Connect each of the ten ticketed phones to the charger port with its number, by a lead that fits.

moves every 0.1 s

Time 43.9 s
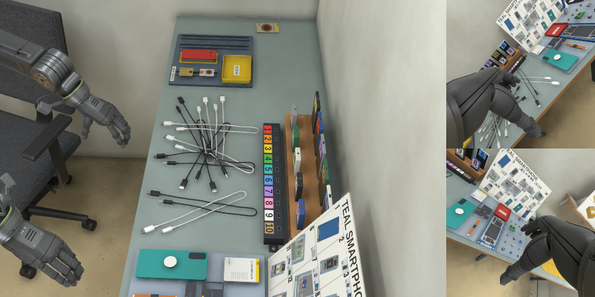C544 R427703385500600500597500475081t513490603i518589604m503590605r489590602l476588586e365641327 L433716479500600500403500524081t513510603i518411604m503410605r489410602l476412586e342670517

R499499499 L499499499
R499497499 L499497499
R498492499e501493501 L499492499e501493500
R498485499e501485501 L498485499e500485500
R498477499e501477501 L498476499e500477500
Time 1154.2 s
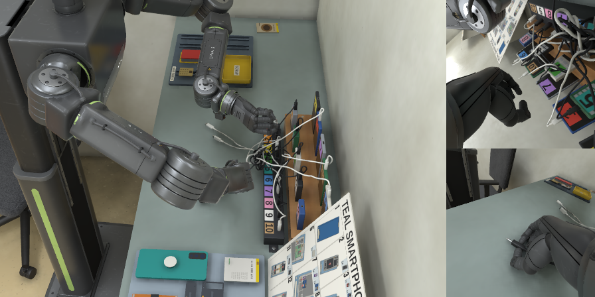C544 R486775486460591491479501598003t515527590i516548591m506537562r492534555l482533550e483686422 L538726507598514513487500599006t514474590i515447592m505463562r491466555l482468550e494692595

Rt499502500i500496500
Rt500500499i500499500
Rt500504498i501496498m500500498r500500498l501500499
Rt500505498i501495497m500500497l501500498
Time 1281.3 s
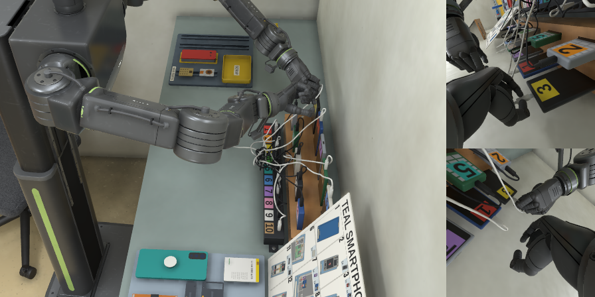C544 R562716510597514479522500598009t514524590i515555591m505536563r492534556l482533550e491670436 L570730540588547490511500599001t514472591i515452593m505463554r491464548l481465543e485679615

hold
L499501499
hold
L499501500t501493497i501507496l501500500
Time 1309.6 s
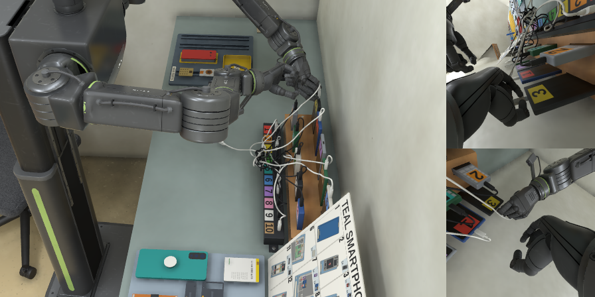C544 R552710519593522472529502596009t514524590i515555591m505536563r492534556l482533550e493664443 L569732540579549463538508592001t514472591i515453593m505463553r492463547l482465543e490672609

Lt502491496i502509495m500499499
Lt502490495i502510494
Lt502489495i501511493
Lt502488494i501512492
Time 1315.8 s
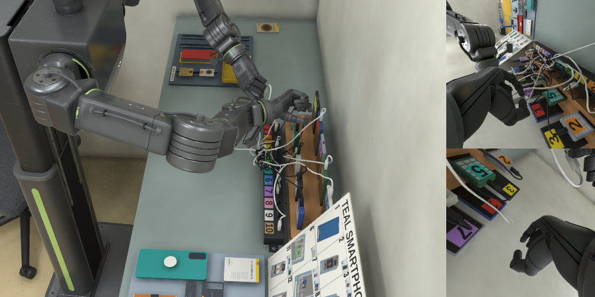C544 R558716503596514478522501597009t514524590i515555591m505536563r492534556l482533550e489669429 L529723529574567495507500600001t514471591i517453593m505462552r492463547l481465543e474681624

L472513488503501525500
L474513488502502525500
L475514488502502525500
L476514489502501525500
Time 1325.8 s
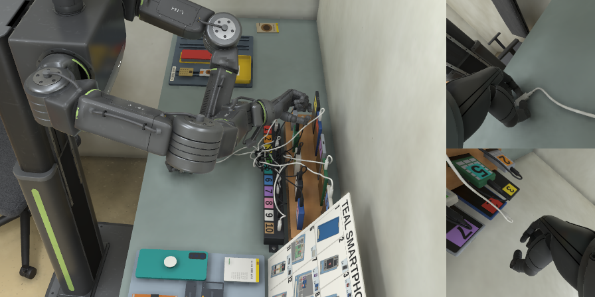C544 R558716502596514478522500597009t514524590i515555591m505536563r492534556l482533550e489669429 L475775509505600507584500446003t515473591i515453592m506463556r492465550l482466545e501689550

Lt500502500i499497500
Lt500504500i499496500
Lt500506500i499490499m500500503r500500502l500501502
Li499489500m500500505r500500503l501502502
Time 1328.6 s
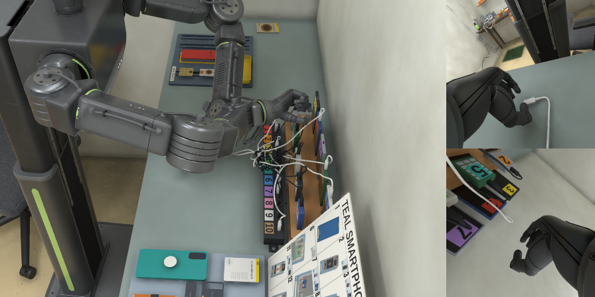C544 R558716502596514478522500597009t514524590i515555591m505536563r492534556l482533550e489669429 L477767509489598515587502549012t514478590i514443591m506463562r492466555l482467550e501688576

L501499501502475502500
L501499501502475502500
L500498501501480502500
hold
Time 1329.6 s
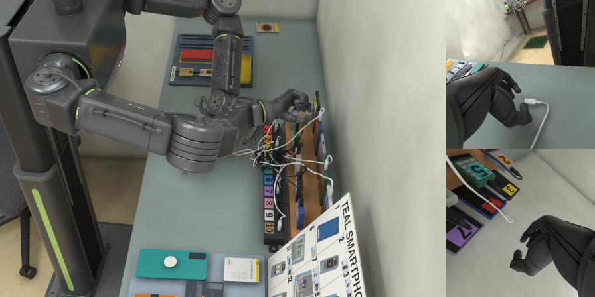C544 R558716502596514478522500597009t514524590i515555591m505536563r492534556l482533550e489669429 L477766510481597512564504576012t514478590i514443591m506463562r492466555l482467550e500687584

L499501501
hold
hold
hold
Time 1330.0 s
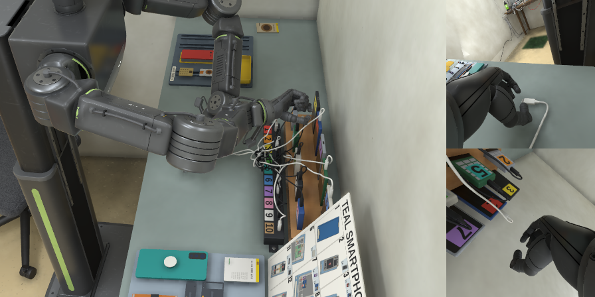C544 R558716502596514478522500597009t514524590i515555591m505536563r492534556l482533550e489669429 L477767510481597512565504576012t514478590i514443591m506463562r492466555l482467550e500687584

L499499500501492501500
L500499501502484501500
L500499501502477502500e498493514
L500499502502475502500
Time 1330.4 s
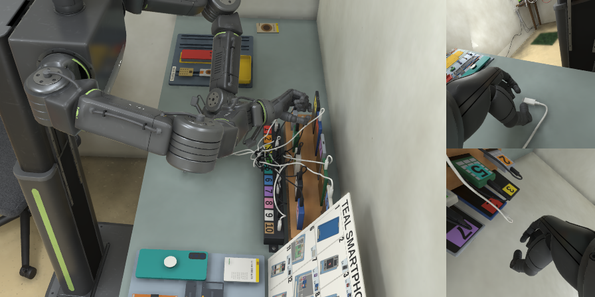C544 R558716502596514478522500597009t514524590i515555591m505536563r492534556l482533550e489669429 L477767510477597510551503586012t514478590i514443591m506463562r492466555l482467550e499687586

L500499501501475503500
L500499501501475503500
L499499501501475503500
L499499502501475503500e496495514
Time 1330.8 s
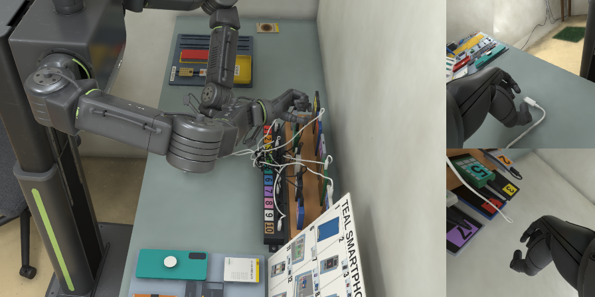C544 R558716503596514478522500597009t514524590i515555591m505536563r492534556l482533550e489669429 L477767510473596505527503596012t514478590i514443591m506463562r492466555l482467550e499684591

L499499502501475503500e494499515
L499499502501475503500e490507519
L499499501501475503500e485515523
L498499501501475503500
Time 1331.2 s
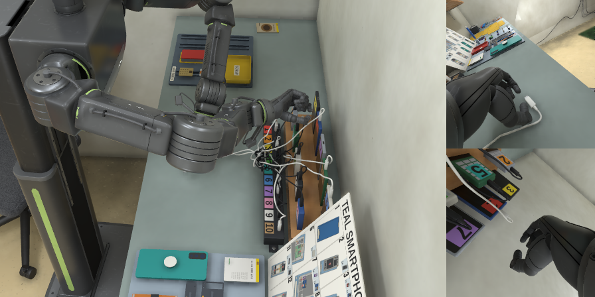C544 R558716503596514478522500597009t514524590i515555591m505536563r492534556l482533550e489669429 L477766511469595497496502600012t514478590i514443591m506463562r492466555l482467550e496685596

L498500501501474503500
L499500502501474503500
L500501504500475503500
L502501506500476502500
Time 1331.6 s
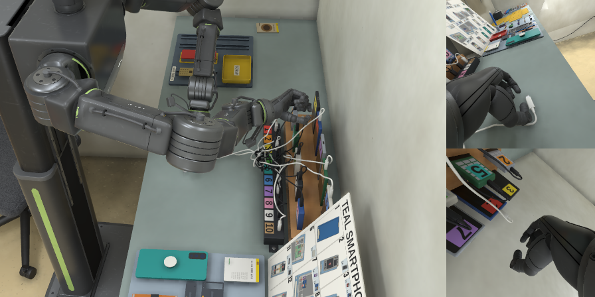C544 R558716503596514478522501597009t514524590i515555591m505536563r492534556l482533550e489669429 L477766511467594489468500595012t514478590i514443591m506463562r492466555l482467550e487694605

L503501509499476502500
L503501510499476502500
L503501510498475501500
L502502510498475501500
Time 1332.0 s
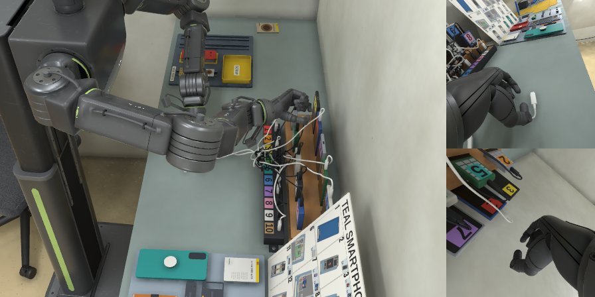C544 R558716503596514478522501597009t514524590i515555591m505536563r492534556l482533550e489669429 L479767514469593479444500583012t514478590i514443591m506463562r492466555l482467550e476701613

L502502510498475501500
L502502510499475502500
L502501509499475502500
L502501509499476502500
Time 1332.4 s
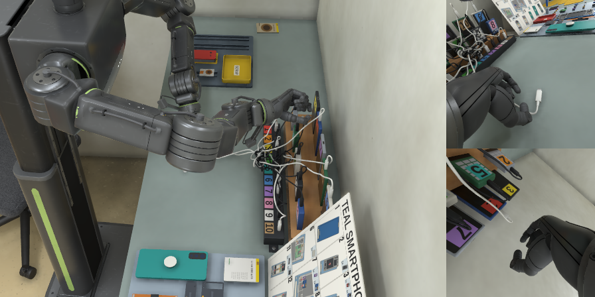C544 R558716503596514478522501597009t514524590i515555591m505536563r492534556l482533550e489669429 L480767517474592469423500564012t514478590i514443591m506463562r492466555l482467550e465707617

L501500506499482501500
L500500503499490500500
hold
hold
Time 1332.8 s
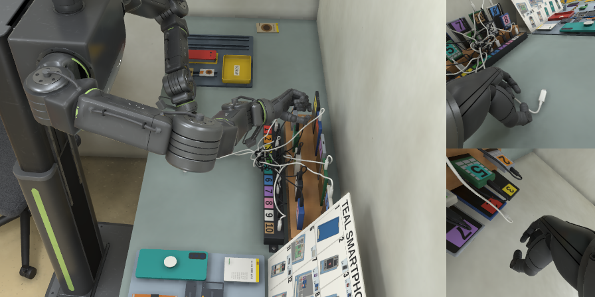C544 R558716503596514478522501597009t514524590i515555591m505536563r492534556l482533550e489669429 L480768518478591466416500554012t514478590i514443591m506463562r492466555l482467550e460710619

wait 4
L498500499
hold
hold
hold
L498500498500497500500
L497500497500492500500e497507496
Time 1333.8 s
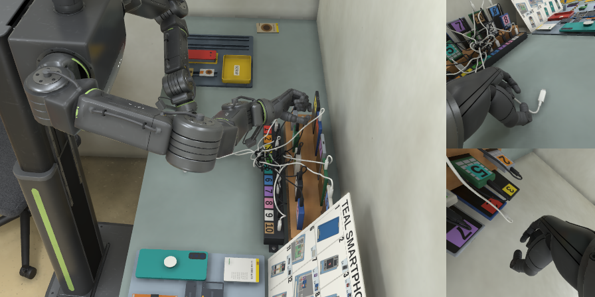C544 R558716503596514478522501597009t514524590i515555591m505536563r492534556l482533550e489669429 L480768518478591465415500553012t514478590i514443591m506463562r492466555l482467550e460710619

L495500495500486500500
L494500494500482500500
L494501493500478500500t500497499i500503499m500500499r500500499l500500499
L493501493500476500500t500499500i500501500m499500500r500501500
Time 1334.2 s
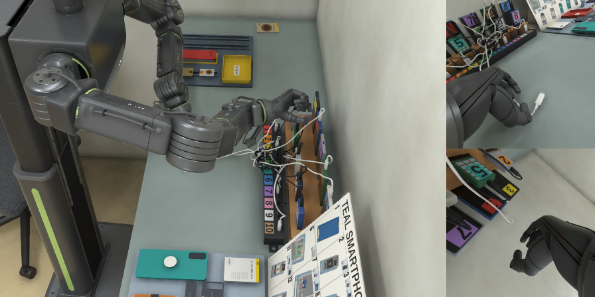C544 R558716503596514478522501597009t514524590i515555591m505536563r492534556l482533550e489669429 L479768516484591462407500537012t514478590i514444591m506463562r492466555l482467550e456716616

L493501492500475500500t500498500i500502500
L492501492500475499500t500501501i500499501m500500501
L492502492500475499500t500500501l500500501
L492502492500475499500t500501500i500501500r500499500
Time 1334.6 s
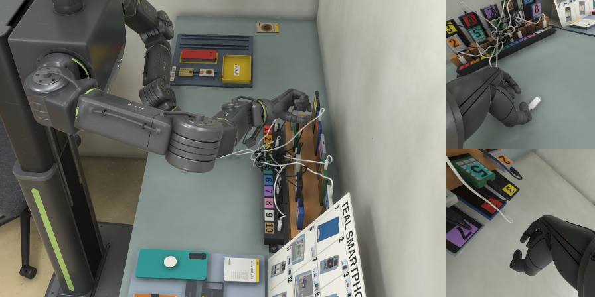C544 R558716503596514478522501597009t514524590i515555591m505536563r492534556l482533550e489669429 L477768514494591459401500514010t514477590i515444591m505463562r492467555l482468550e448725610

L493503492500476500500t501500500i500501500
L493504492501478500500e471525471
L494506494501481500500e471521474
L495508495501485500500e472517479
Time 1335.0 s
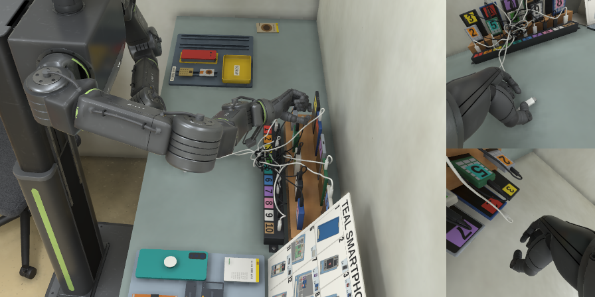C544 R558716503596514478522500597009t514524590i515555591m505536563r492534556l482533550e489669429 L476770511506591459401499485010t515477591i515445592m505463563r492466555l482467550e440733601

L497511497500490500500e478511486
L498512498e482507491
L499511499e486504495
L499509500e488502497
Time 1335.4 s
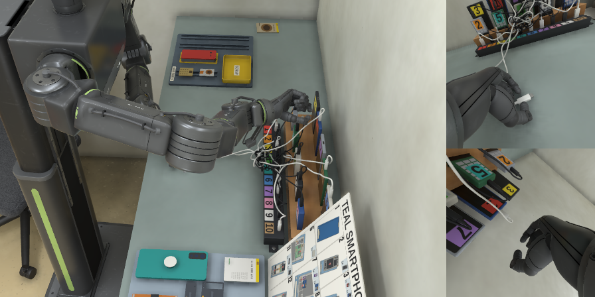C544 R558716502596514478522500597009t514524590i515555591m505536563r492534556l482533550e489669429 L475773511509591460403499476010t515477591i515445592m505463563r492466555l482467550e433736597

L499506500
hold
Li500499500
Lt499497500i500502500
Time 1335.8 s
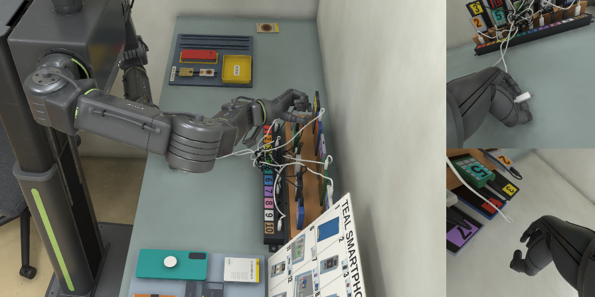C544 R558716502596514478522500597009t514524590i515555591m505536563r492534556l482533550e489669429 L475775511509591460403499476010t515477590i515445591m505463563r492466555l482467550e431736597

Lt499495500i500505500
hold
Li501504500
Li501504500
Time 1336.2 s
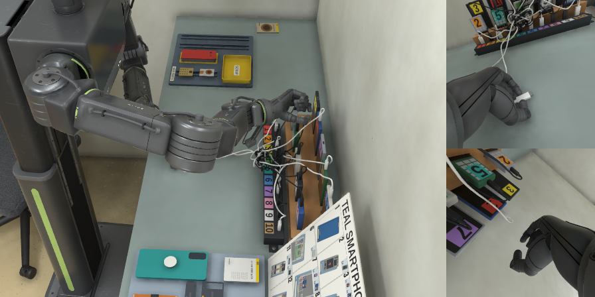C544 R558716502596514478522500597009t514524590i515555591m505536563r492534556l482533550e489669429 L475775511509591460403499476004t515473590i515450591m505463563r492466555l482467550e431736597

Li501504500
Lt499498500i500505500
Lt500500499i500502499
Lt500497499i500504498m500500498r500500498l501499498
Lt500496498i501505497m500500497
Lt500495498r500500497
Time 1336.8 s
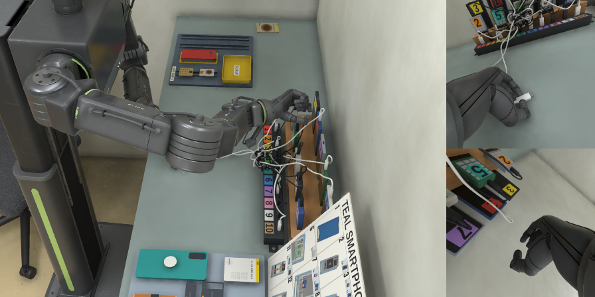C544 R558716502596514478522500597009t514524590i515555591m505536563r492534556l482533550e489669429 L475775511509591460403499476002t515472590i516453591m506463560r492466554l482467549e431736597

Lm500500497l500500498
Lm500500497r500500498l500500498
Lr500500498
Lm500500497r500500498l500500498
hold
Lm500500498r500500498l500500498
R499499501 L499499500t500492497i501508496m500500498r500500498
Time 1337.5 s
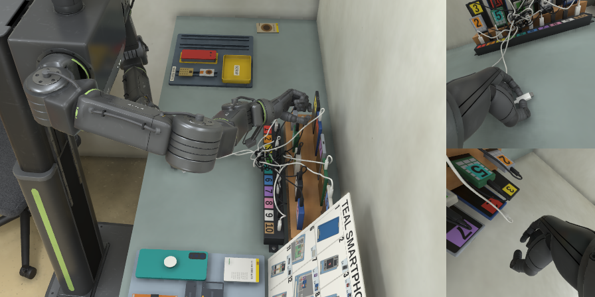C544 R558716502596514478522500597009t514524590i515555591m505536563r492534556l482533550e489669429 L475775511509591460403499476002t515472590i516453591m506463555r492466550l482467545e431736597

R500498502 L500497501500502500500t501488495i502511494l500499498e497500501
R501498504 L501493502500504500500t501487494m500499498r500499498e496499503
R501497505 L502489503500506499500t501491496i502509495e497497506
R501498505 L503487504500508499500t500495498i501506497l500499499e499495508
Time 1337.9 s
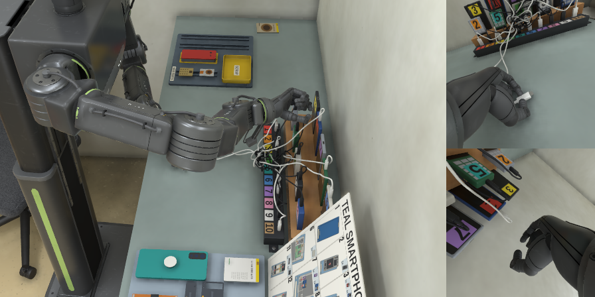C544 R559715504596514478522500598009t514524590i515555591m505536563r492534556l482533550e489669430 L476773511508591460402499479001t515471590i516453592m506462553r492465548l482466544e430736598

R502498505 L504486505501511499500r499499499e499494510
R502498505 L505486505502515499500e505492514
R502498506 L506486505502519499500
R502499507 L507487505502522499500
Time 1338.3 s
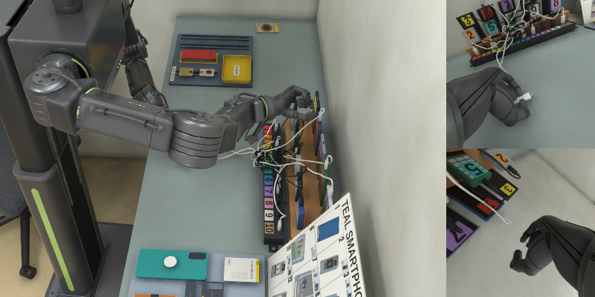C544 R560715505596514478522500597009t514524590i515555591m505536563r492534556l482533550e490669432 L477769513503592461400501494002t515472590i516453592m506462553r491464547l482465543e431733602

R502499507 L507489505502524499500
R503500506 L506490505503525498500
R502500506 L506491505503525498500
R502501506 L506491504503525498500
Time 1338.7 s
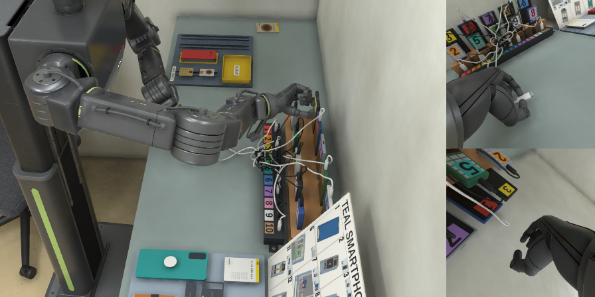C544 R561715507596514478522501597009t514524590i515555591m505536563r492534556l482533550e491669434 L479766514494593464402502522002t515472590i516453592m506462553r491464547l482465543e440728609

R501501505 L506492504503525498500t501494497r500499500
R501501505 L506491504503525498500t501493497i501508496
R501501504 L506491504504525498500t501492496i501509495
R500501503 L507490504504525498500t501490495i501510494
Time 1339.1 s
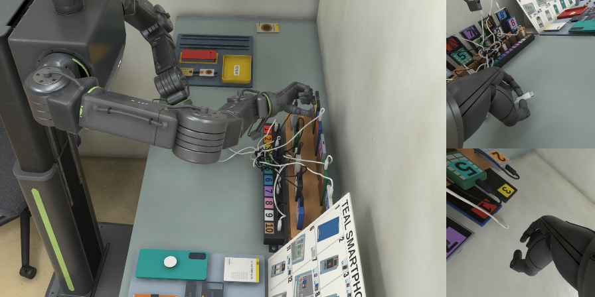C544 R561716509596514478522501597009t514524590i515555591m505536563r492534556l482533550e491670436 L481763516488594470411503545001t515472590i516453592m506462553r491464547l482465543e450720614

L507490504504525498500t502489495i502511493
R499500500 L508490504504525497500t501490496i501510494
L508489505504525496500t502489494i499511492
L509488505505524495500t502488494i500512492
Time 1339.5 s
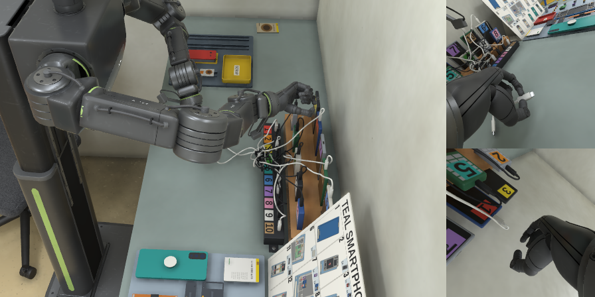C544 R562716510596514478522501597009t514524590i515555591m505536563r492534556l482533550e491670436 L483760518483596478427503569001t515472591i518453592m506462553r491464547l482465543e459713617

L510487505505524494500t502491495i499509494
L511486505505523492500t502493497i501507496
L513483506505522489500t501494497i501506496
L515481507506521487500
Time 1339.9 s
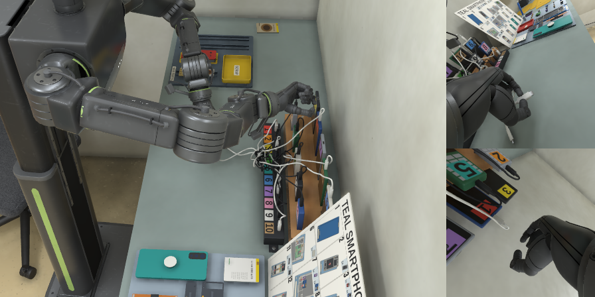C544 R562716510596514478522501597009t514524590i515555591m505536563r492534556l482533550e491670436 L488756520487599489451503587002t516472591i516453592m506462553r491464547l482465543e466706618

L516479507506519484500e517478503
L514482506505515486500e513482503
L509488504503509491500
hold
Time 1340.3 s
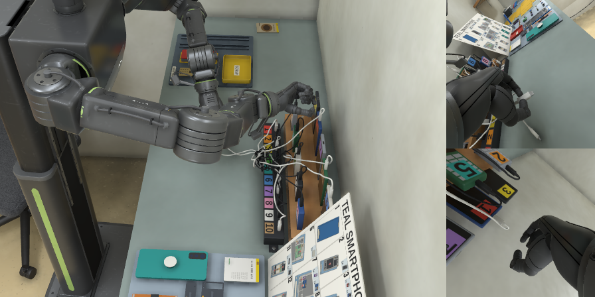C544 R562716510596514478522501597009t514524590i515555591m505536563r492534556l482533550e491670436 L493750523501600496469504595002t515472591i515453592m506462553r491464547l482465543e470700619

hold
hold
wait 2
L505493502502506494500
L511486505503511489500
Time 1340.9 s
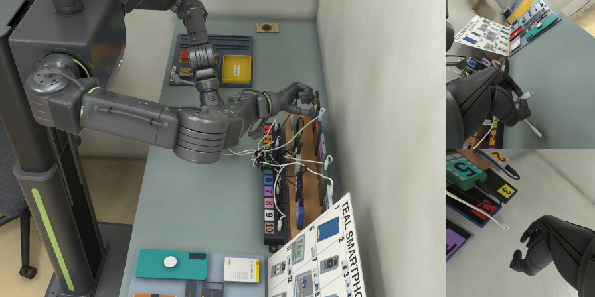C544 R562716510596514478522501597009t514524590i515555591m505536563r492534556l482533550e491670436 L494750523502600497470504595002t515472591i515453592m506462553r491464547l482465543e471699619

L518480508505515484500
L521477509505515482500
L525475511505514480500
L527473511504511478500
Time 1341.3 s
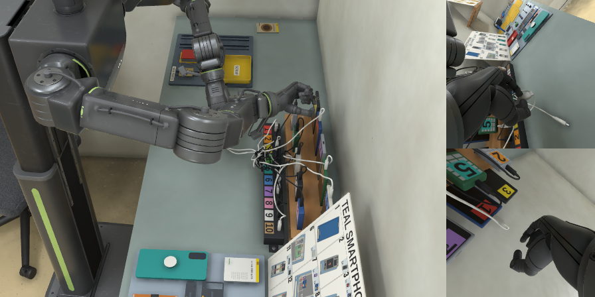C544 R562716510596514478522501597009t514524590i515555591m505536563r492534556l482533550e491670436 L501742526522598500488502599002t515472591i515453592m506462553r491464547l482465543e472694621

L531472512503508476500
L534471512501504475500
L536471513500502475500
L536470513500501475500
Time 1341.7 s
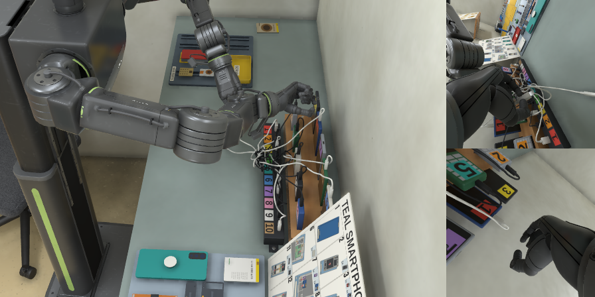C544 R562716510596514478522501597009t514524590i515555591m505536563r492534556l482533550e491670436 L511734530544590500495502600002t515472591i515453592m506462553r491464547l482465543e471689624

L537470513500501474500
L537471512500501474500t500493497i501507496
L537471512500502474500t501491496i502508495
L537472512501503474500t500490495i502509494
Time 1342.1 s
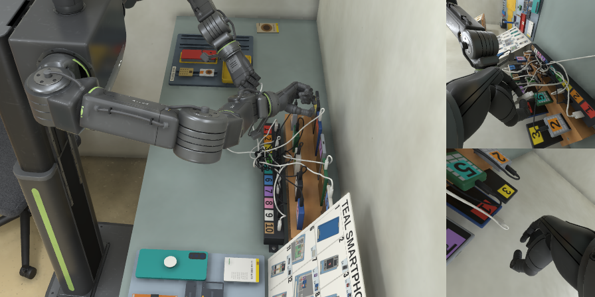C544 R562716510596514478522501597009t514524590i515555591m505536563r492534556l482533550e491670436 L526723535570571499498503600002t515472591i515453592m506462553r491464547l482465543e468686627

L539472512501503474500t501489494i502511493
L543474512502503475500t501488493i502512492
L551479511502503477500t501487493
L559485509502503480500
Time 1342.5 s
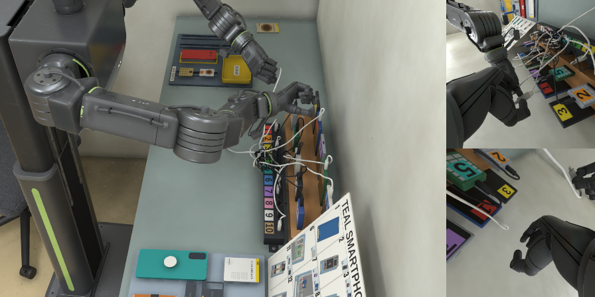C544 R562716510596514478522501597009t514524590i515555591m505536563r492534556l482533550e491670436 L541714539587549497502502600001t515472590i515453592m506462553r491464547l482465543e468685627

L564497504501502486500i503513492
L565508500501501491500
L556521498
R499499499 L543529497500500498500
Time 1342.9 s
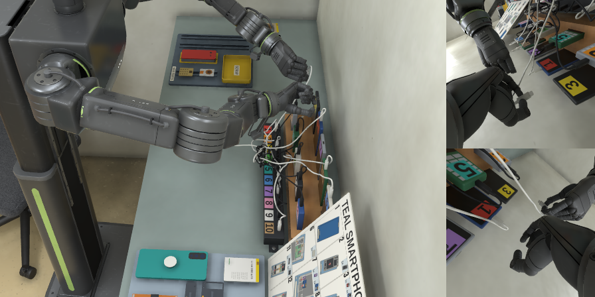C544 R562716510596514478522501597009t514524590i515555591m505536563r492534556l482533550e491670436 L562715540592538496504500600001t515472590i515453592m506462553r491464547l482465543e476687621

L527532498
L514529498
L505519499
Lt501490496i502510495
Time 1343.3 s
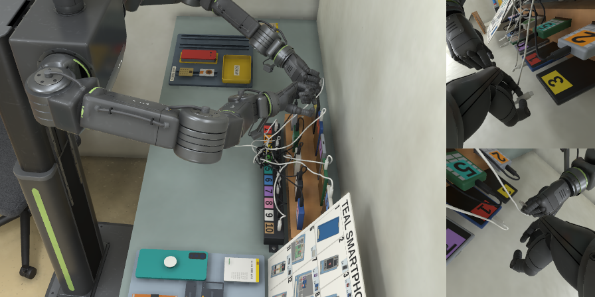C544 R562716510596514478522501597009t514524590i515555591m505536563r492534556l482533550e491670436 L570724540593537496504500600001t515471590i515453592m506462553r491464547l482465543e479691616

L499503499t500494497i501507496m500500499
hold
Lt500493497
hold
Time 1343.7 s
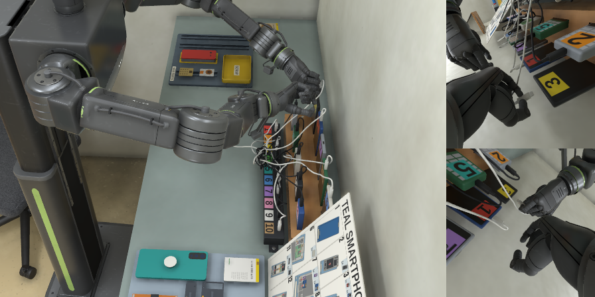C544 R562716510596514478522501597009t514524590i515555591m505536563r492534556l482533550e491670436 L570725540593537496504500600002t515472591i515453592m506462552r491464547l482465543e479692616

hold
hold
hold
hold
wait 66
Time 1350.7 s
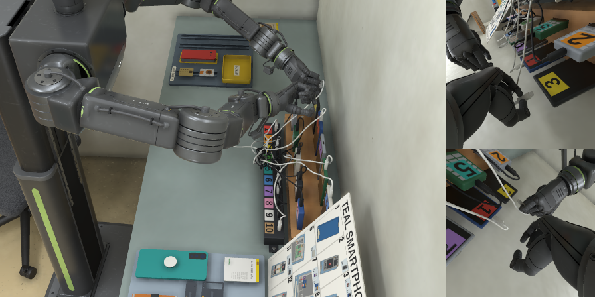C544 R562716510596514478522501597009t514524590i515555591m505536563r492534556l482533550e491670436 L570725540593537496504500600002t514472591i515453592m506462552r491464547l482465543e479692616

hold
hold
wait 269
L499500499500500498500
L499501499500500496500
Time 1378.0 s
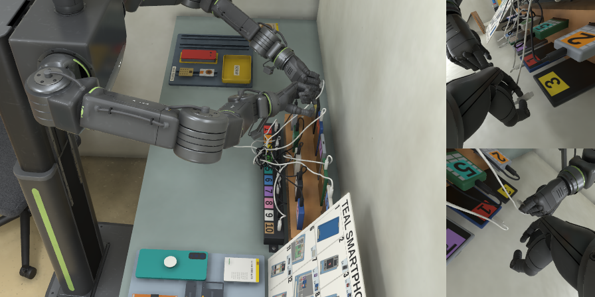C544 R562716510596514478522501597009t514524590i515555591m505536563r492534556l482533550e491670436 L570725540593537496504500600002t514472591i515453592m506462552r491464547l482465543e479692616

L498503498500500494500
L498504499500500492500
L498505499500500492500
L498505499500500493500t501493497i501506496
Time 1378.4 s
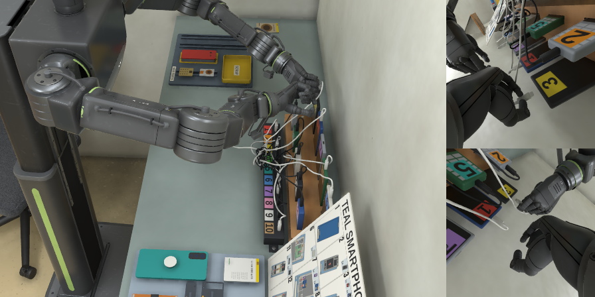C544 R562716510596514478522501597009t514524590i515555591m505536563r492534556l482533550e491670436 L570726540595530496504500600002t514472591i515453592m506462552r491464547l482465543e476698615

L498505499
L499505499
L499503499500500499500m500500501
hold
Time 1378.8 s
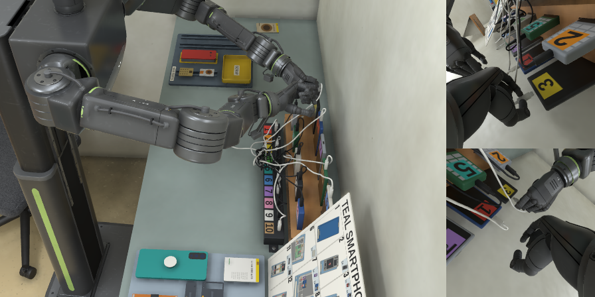C544 R562716510596514478522501597009t514524590i515555591m505536563r492534556l482533550e491670436 L570728540596527496504500600002t515472591i515453592m506462552r491464547l482465543e475702614

hold
hold
hold
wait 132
L498500500500501500500
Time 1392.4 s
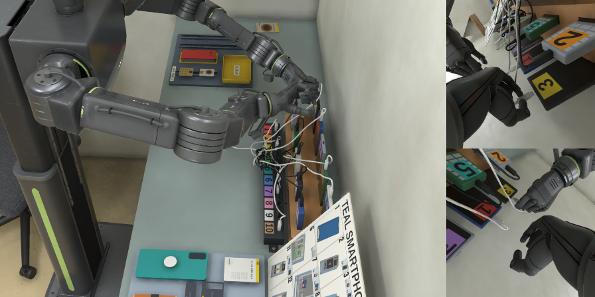C544 R562716510596514478522501597009t514524590i515555591m505536563r492534556l482533550e491670436 L570728540596527496504500600002t515472591i515453592m506462553r491464547l482465543e475702614

L498500500501502500500
hold
L499500500
L499501499
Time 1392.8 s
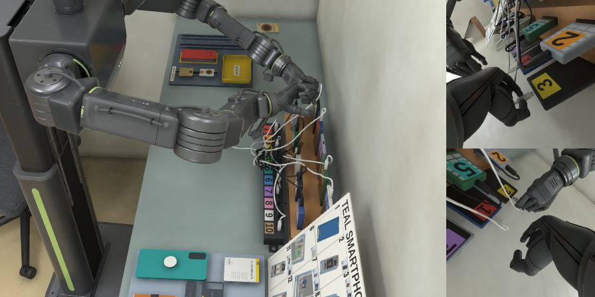C544 R562716510596514478522501597009t514524590i515555591m505536563r492534556l482533550e491670436 L570729540596527494506499600002t515472591i515453592m506462553r491464547l482465543e475701615

hold
hold
hold
hold
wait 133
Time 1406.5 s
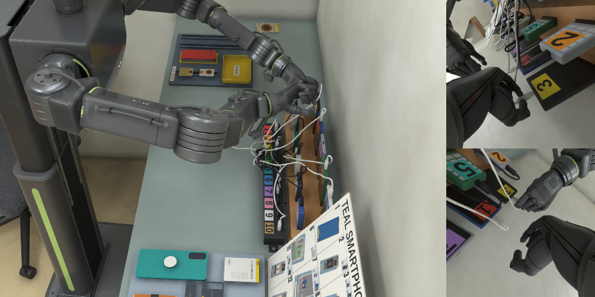C544 R562716510596514478522501597009t514524590i515555591m505536563r492534556l482533550e491670436 L570729540596527494506499600002t515472591i515453592m506462553r491464547l482465543e475701614

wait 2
L498500499
hold
L499501499
L499501499
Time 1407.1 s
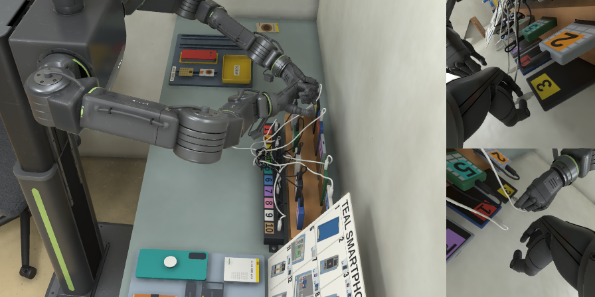C544 R562716510596514478522501597009t514524590i515555591m505536563r492534556l482533550e491670436 L570729540596527494506499600002t515472591i515453592m506462553r491464547l482465543e475701614

hold
L499501499
hold
hold
